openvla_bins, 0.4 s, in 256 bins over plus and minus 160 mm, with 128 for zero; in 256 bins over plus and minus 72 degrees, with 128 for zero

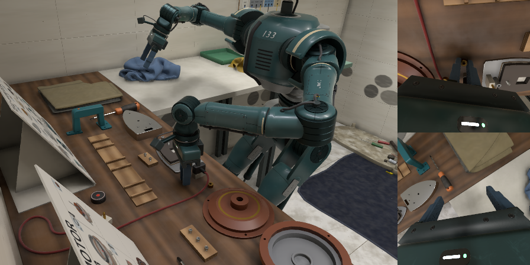R -219 -291 1306, -51 81 30, -26 -47 85, 100. L -38 128 899, -4 88 47, -31 -46 83, 15. Base. Camera 558, 4 -88 -48

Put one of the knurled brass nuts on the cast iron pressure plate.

128 128 128 128 128 128 233 128 122 125 128 128 128 19 128 128 128
